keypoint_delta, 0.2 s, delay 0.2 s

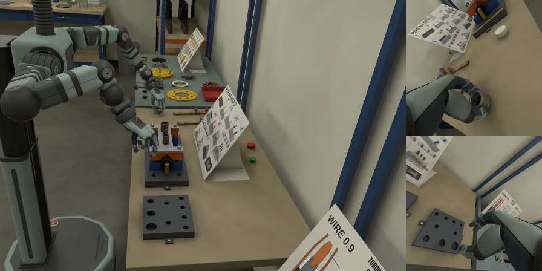R -140 557 932, 0 100 0, 96 0 -28, 40, tips 13 13 105, 20 66 106, 6 65 105, -9 34 55. L -193 783 1775, 0 100 -1, -80 1 60, 31, tips 13 -18 104, 20 -61 106, 5 -61 105, -8 -34 53. Base. Camera 808, 4 46 89, 100 -8 0

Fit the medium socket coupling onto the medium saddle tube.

R500500500t500500500i500500500m500500500r500500499 L502446487512500492489501510t501489498i499508498m500506499r500500497 B500500500
